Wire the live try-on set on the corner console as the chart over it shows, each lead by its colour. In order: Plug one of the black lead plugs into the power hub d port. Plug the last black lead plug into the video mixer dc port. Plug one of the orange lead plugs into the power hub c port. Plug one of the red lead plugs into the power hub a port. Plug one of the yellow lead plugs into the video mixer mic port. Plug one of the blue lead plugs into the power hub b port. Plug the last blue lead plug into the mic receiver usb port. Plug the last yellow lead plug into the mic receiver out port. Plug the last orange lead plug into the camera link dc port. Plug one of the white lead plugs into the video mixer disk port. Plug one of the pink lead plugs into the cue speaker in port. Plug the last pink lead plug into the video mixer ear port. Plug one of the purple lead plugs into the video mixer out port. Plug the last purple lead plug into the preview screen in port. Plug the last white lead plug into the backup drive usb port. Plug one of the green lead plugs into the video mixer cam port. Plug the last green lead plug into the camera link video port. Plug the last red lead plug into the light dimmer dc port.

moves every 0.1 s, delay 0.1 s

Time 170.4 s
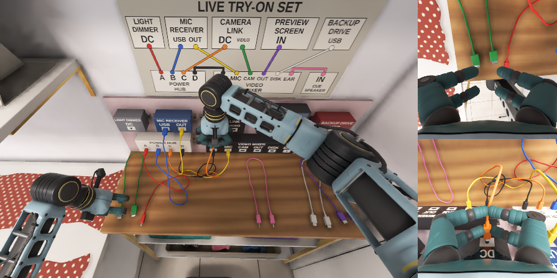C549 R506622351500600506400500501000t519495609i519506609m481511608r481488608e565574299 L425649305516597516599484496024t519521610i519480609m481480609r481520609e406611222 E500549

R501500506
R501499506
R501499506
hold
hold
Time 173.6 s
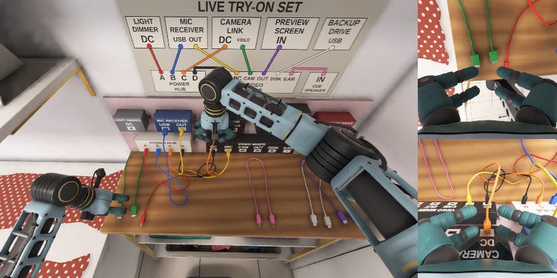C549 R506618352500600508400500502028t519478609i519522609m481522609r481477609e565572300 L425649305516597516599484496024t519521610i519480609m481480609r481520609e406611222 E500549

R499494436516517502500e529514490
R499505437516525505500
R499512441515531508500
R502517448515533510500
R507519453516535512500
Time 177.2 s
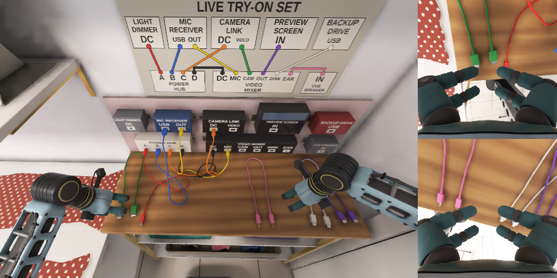C549 R574646309501599510595496531029t519478609i519522609m481522609r481478609e622577246 L425649306516597516599484496024t519521610i519480609m481480609r481520609e405611223 E500549

R500500499e481543481
Re474549479
Re467553479
Re459554479
R501500498e452553482
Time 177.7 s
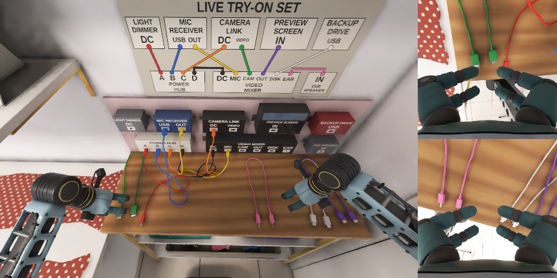C549 R574646309500599510595497532029t519478609i519522609m481522609r481478609e614593239 L425649306516597516599484496024t519521610i519480609m481480609r481520609e405611223 E500549

Re445550485
Re440546489
Re437540493
Re444530497
R499500498
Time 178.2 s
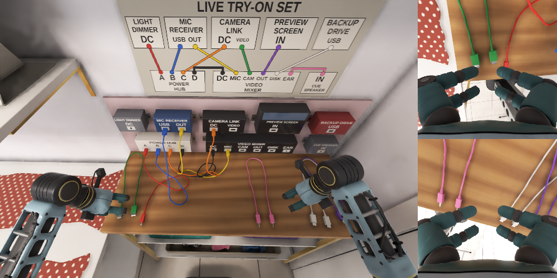C549 R575646309500599510595497532029t519478609i519522609m481522609r481478609e593613232 L425649306516597516599484496024t519521610i519480609m481480609r481520609e405611223 E500549

hold
hold
hold
R518507500502511501500
R535516499503523503500
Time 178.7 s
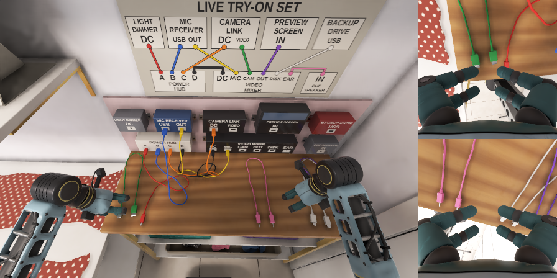C549 R575646309501599510595496531029t519478609i519522609m481522609r481478609e584618232 L425649306516597516599484496024t519521610i519480609m481480609r481520609e405611223 E500549

R547529498498531503500
R548538497492533503500
R537541497489528502500
R524538498490521501500
R511526499493513500500
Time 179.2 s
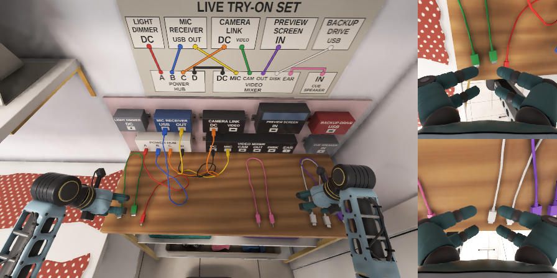C549 R591659308499600503600501492029t519478609i519522609m481522609r481478609e581619232 L425648306516597516599484496024t519521610i519480609m481480609r481520609e405611223 E500549

R504513499
hold
hold
hold
hold
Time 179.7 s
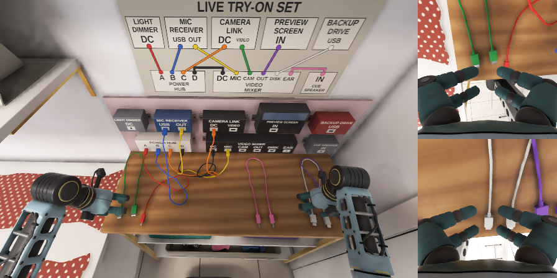C549 R593664308500600498599500483029t519478609i519522609m481522609r481478609e580619234 L425649306516597516599484496024t519521610i519480609m481480609r481520609e405611223 E500549

R501506498501501500500
R502513496501503500500
R502517496
R502516497
R501512498
R500509499
